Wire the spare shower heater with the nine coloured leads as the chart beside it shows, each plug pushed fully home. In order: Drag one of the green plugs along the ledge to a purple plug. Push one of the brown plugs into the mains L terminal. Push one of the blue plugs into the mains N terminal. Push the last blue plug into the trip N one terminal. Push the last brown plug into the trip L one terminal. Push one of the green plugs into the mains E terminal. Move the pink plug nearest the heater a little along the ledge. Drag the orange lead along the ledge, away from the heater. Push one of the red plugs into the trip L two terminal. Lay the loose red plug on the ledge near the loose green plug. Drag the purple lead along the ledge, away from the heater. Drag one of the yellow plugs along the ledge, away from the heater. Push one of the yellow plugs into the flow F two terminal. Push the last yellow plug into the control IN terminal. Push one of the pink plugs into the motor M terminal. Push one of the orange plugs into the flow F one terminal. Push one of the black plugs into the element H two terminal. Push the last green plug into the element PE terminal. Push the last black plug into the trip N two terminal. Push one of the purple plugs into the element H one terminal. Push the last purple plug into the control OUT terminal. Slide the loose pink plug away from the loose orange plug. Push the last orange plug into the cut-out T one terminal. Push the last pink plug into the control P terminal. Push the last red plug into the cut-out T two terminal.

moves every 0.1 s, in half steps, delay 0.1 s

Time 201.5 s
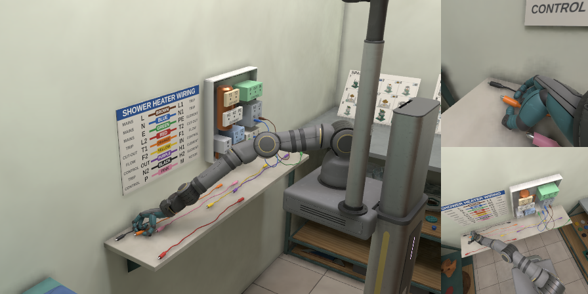C522 R434708574461573444418500557012t514522591i514557592m505536562e542637603

Rm500501502
hold
hold
hold
hold
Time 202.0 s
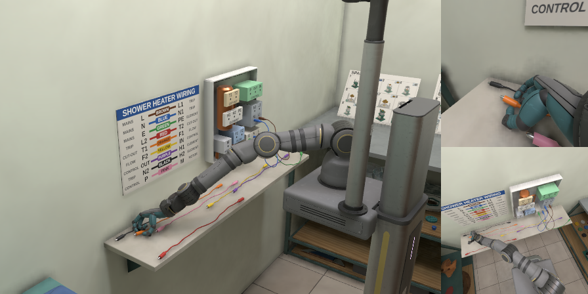C522 R434708574461573444418500557012t514522591i514557592m505537563e542637603

Rm499499500
Rm500499499
hold
Rm500500499
hold
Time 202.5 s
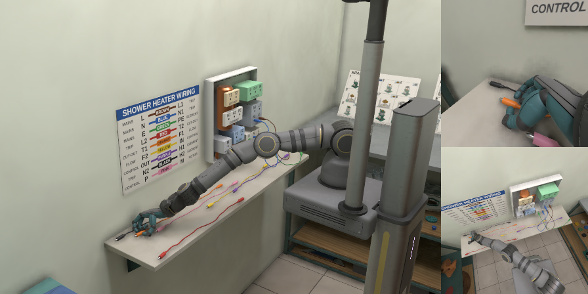C522 R434708574461573444418500557012t514522591i514557592m505536563e542637603

hold
hold
hold
hold
R513480511506500496500
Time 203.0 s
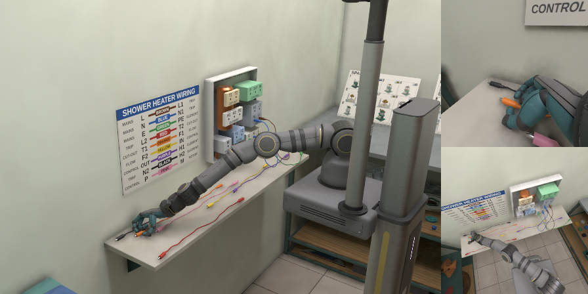C522 R434708574461573444418500557012t514522591i514557592m505536562e542637603

R527462522513498493500
R547454539521498486500
R567458554529496481500
R584466564537498476500e519380525
R598474573540500473500
